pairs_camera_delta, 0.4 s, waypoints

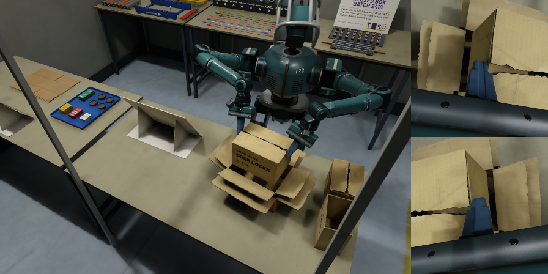R 155 -22 1284, -5 96 27, -84 -19 51, 0. L 348 68 1179, -39 80 46, -74 -56 36, 0. Base. Camera 1170, -4 -72 -69

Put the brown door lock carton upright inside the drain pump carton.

R: position x=+10 y=+55 z=+48 rotation rx=-0.8 ry=+0.0 rz=-1.2 grip=+1 | L: position x=-3 y=+51 z=+56 rotation rx=+0.6 ry=+0.0 rz=+1.2 grip=+1 | base forward=+0 left=+0 turn_left=+0.0
